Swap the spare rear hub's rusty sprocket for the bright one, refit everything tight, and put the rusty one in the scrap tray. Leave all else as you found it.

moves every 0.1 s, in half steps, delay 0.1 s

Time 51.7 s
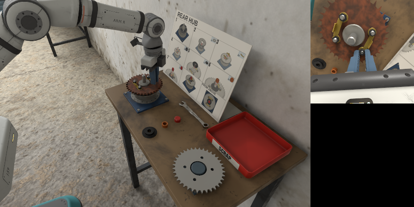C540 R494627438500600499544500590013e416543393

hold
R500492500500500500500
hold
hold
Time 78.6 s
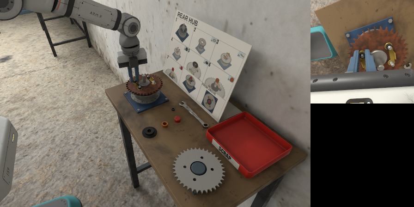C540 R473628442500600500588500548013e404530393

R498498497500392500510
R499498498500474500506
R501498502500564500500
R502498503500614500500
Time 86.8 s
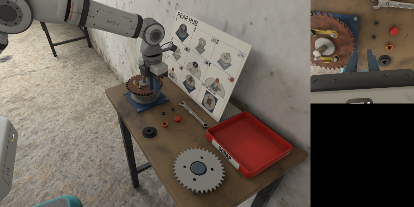C540 R493624420500600500547500412021e413533383

R481490511500604500500
R482492513500606500500
R481494514500606500500
R479496515500604500500
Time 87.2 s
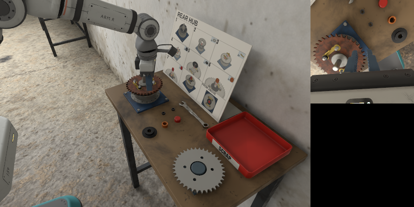C540 R489622422500600500483500401021e411531384

R478494514500604500500
R478496514500604500500
R476500515500604500500
R473506520500604500500
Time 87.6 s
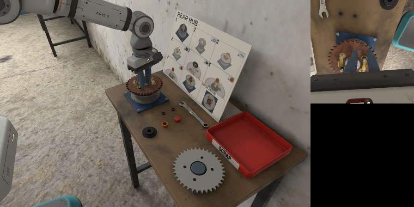C540 R484621426500600500415500447021e407529385

R473510520500598500500
R478522514500564500500
R488530507500528500500
R495526504
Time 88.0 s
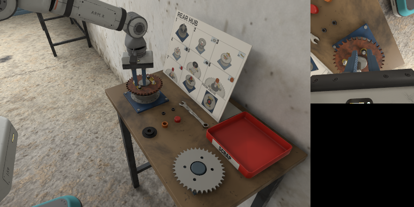C540 R479624429500600500400500499021e406528387

R498514501
R500508500
R500504500500500500479
hold
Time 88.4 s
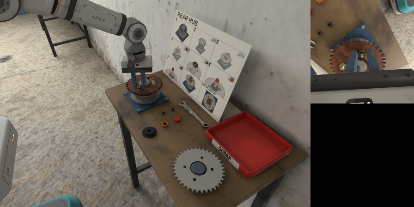C540 R479628429500600500400500502021e406529387

hold
hold
hold
hold
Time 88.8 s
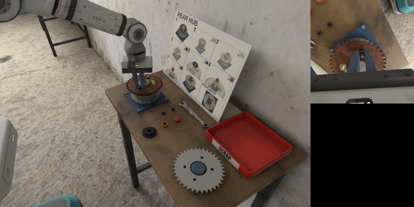C540 R479628429500600500400500502012e406529388

R502498499500454500500
R503498500501406502500
R503498500501384502500
R503498500501384502500
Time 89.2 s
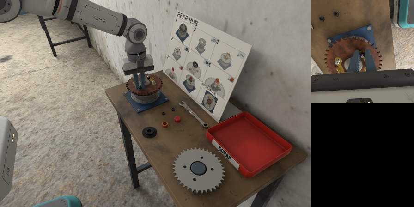C540 R479628429500600500413500451012e407529388

R504498502500384500500
R502498503500384500500
R502498503500384500500
R501498504500384500500
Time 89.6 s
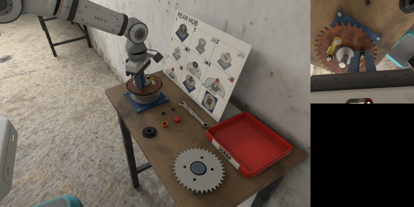C540 R480628430500600500467500405012e407530388

R501498504500384500500
R500498503500398500510
R500498500498478501507
R500498497500566500500
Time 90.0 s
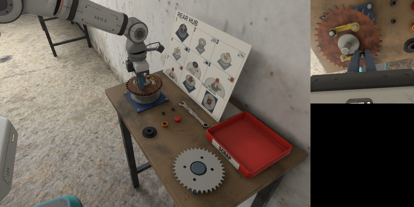C540 R480628431500600500534500406016e407530388

R499500496500614500500
R498500494500624500500
R499500496498624501500
R498500497500624500500
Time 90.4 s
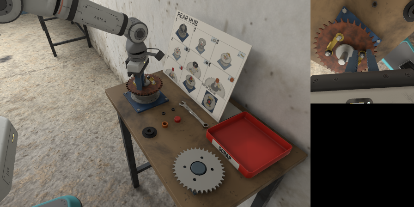C540 R480628430500600500452500412019e407530388

R496500498500624500500
R495500496500624500500
R496500498500624500500
R496500498500608500490
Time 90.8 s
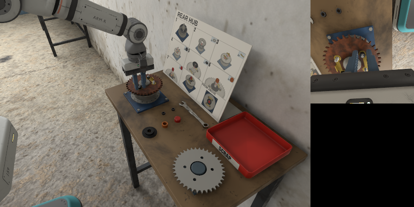C540 R479628429500600500404500472019e407529387

R497498500500526500500
R503498500500436500500
R504500502500386500500
R504500502500376500500
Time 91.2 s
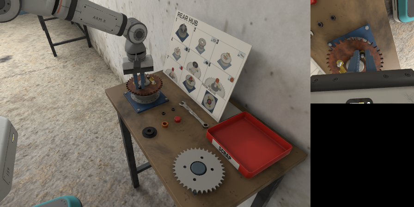C540 R479628429500600500404500472012e407529387

R502500503500374500500
R502500503500376500500
R501500504500376500500
R501500504501376502500
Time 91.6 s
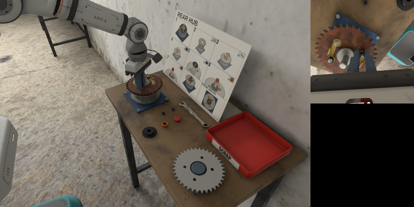C540 R480628430500600500462500408012e407530388

R499500506501376502500
R498500504500392500510
R498500501500474500506
R500500497500564500500
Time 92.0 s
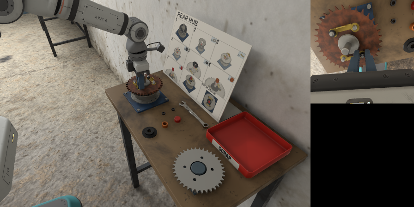C540 R480628431500600500534500406018e407530388

R501500494500614500500
R498500494500624500500
R498500494500626500500
R499500496499624498500
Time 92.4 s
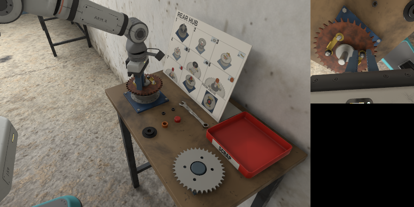C540 R480628430500600500462500407018e407530388

R498498497499624498500
R496498498500624500500
R494500499500624500500
R494500499500608500491
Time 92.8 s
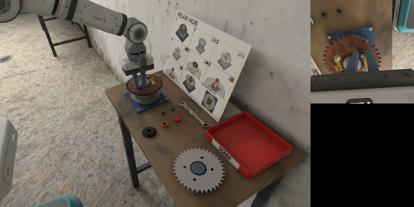C540 R479628429500600500402500483018e407529387

R498500501500526500500
R503498500500436500500
R503500500500386500500
R504500502500376500500
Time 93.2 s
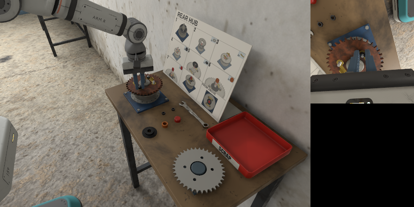C540 R479628429500600500408500461012e407529387

R504500502500374500500
R502500503500374500500
R502500503500376500500
R501500504500376500500
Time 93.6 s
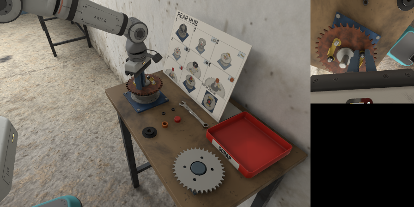C540 R480628430500600500462500407012e407530388

R501500504500376500500
R498500504500392500510
R500500500500476500506
R500500497500566500500
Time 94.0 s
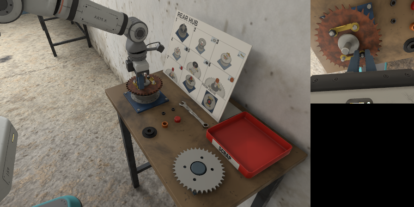C540 R480628431500600500539500408012e407530388

R499500496500614500500
R499500496500624500500
R499500496500624500500
R498500497500624500500
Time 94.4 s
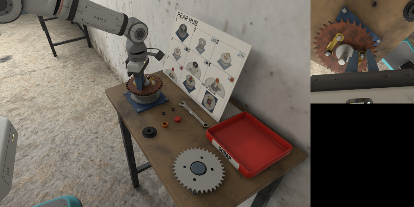C540 R480628430500600500452500412018e407530388

R496500495500624500500
R495498496500624500500
R496498498500624500500
R496500501500608500491
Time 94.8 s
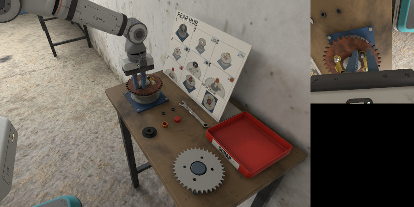C540 R479628429500600500404500472018e407529387

R498500501500526500500
R503500500500434500500
R503500500500386500500
R504500502500376500500
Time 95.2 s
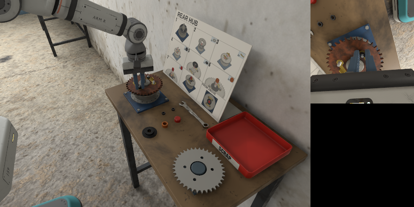C540 R479628429500600500404500471013e407529387

R504500502500376500497
R502500503500376500497
R502500503500376500497
R501500504500374500500
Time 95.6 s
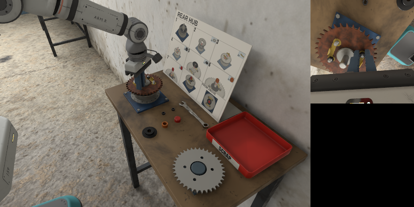C540 R480628430500600500462500408012e407530388

R501500504500374500500
R500500503501392502506
R500500500500476500500
R500500497500566500500
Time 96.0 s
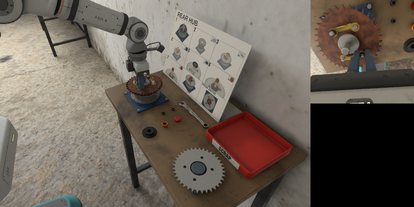C540 R480628431500600500534500406012e407530388

R499500496500614500500
R499500496500624500500
R499500496500624500500
R496500495500624500500
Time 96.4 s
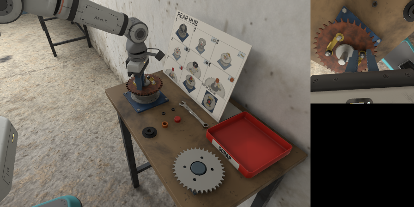C540 R480628430500600500452500412018e407530388

R496498495500624500500
R496498498497624500500
R496500498497624500500
R496502501500616500500
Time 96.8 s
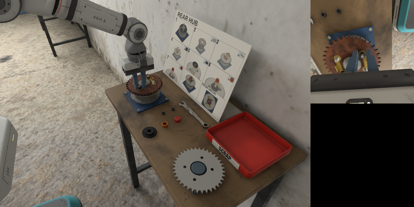C540 R479628429500600500402500482018e407529388

R497500500500576500500
R497498500500530500500
hold
R500500500
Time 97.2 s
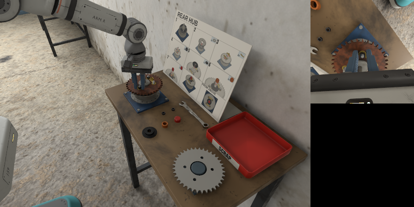C540 R479628429500600500401500516018e406529387

R502500499500492500491
R503500500500450500500
R503500500500404500500
R503500500500380500500
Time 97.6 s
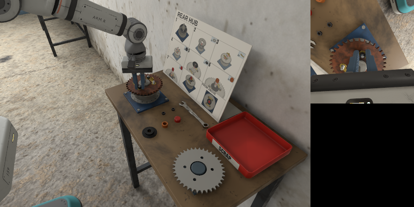C540 R479628429500600500402500482013e407529388

R504500502500376500500
R504500502501376502500
R502500503501376502497
R502500503502376499497
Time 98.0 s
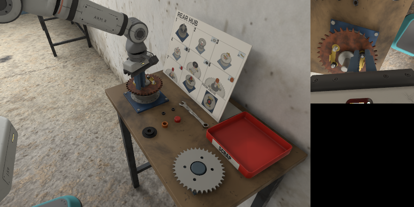C540 R480628430500600500452500412012e407530388

R501500504502376499497
R501500504500376500505
R500500503500392500510
R500500500500474500506
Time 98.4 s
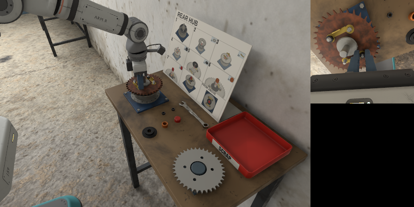C540 R480628431500600500535500406012e407530388

R500500497500566500500
R499500496500614500500
R499500496500624500500
R499500496500624500500
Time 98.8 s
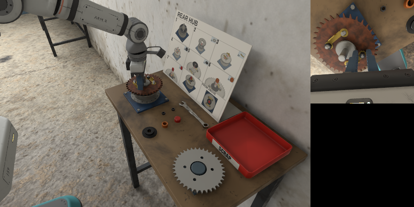C540 R480628430500600500484500401018e407530388

R498500497498624501500
R496500495498624501500
R496500498500624500500
R496500498499624498500
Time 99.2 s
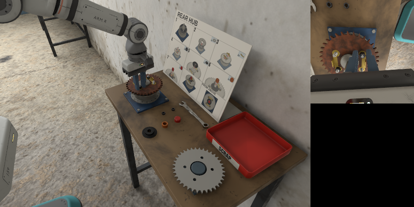C540 R479628429500600500413500451018e407530388

R494498499499608498491
R497498500500526500500
R503500500500436500500
R506500501500386500500
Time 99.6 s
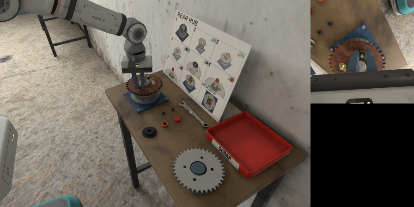C540 R479628429500600500400500492014e406529387

R504500502500376500500
R502500503501376502500
R502500503501376502500
R501500504500376500500
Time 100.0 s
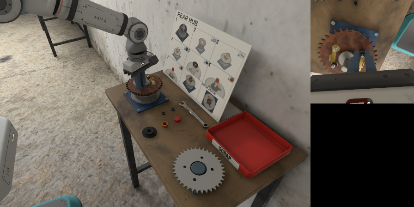C540 R480628430500600500442500418012e407529388

R501500504500374500500
R499500506500374500500
R498502504501392502510
R498502501500476500506
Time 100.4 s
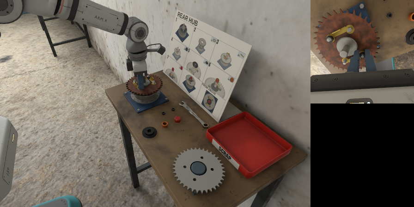C540 R480628431500600500527500404012e407530388

R500500497500566500500
R501500494500614500500
R501500494500624500500
R499500496500624500500
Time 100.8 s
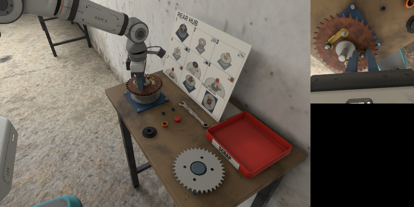C540 R480628430500600500473500404018e407530388

R498500497500624500500
R496500495499624498500
R496500495499624498500
R496500498500624500500
